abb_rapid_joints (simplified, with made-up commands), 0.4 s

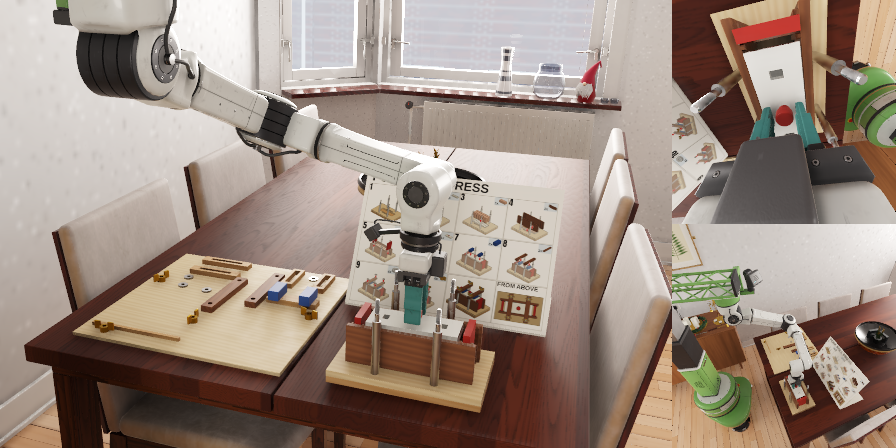R joints -14 68 102 91 -67 -80 -8, 684 -275 124, 0 0 -100, -96 -28 0, 32. Torso joints 520. Base. Camera -343 -820 694, 77 54 -33, 58 -82 2
MoveAbsJ [-13.8,67.8,102.0,91.1,-67.4,-79.6,-8.3], v10, fine, tool0;
g_MoveTo 32.5;
Set_torso [519.6];
Set_base [0.0,0.0,0.0];

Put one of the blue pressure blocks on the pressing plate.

MoveAbsJ [-13.8,68.0,101.7,91.4,-67.6,-80.0,-8.4], v10, fine, tool0;
g_MoveTo 42.0;
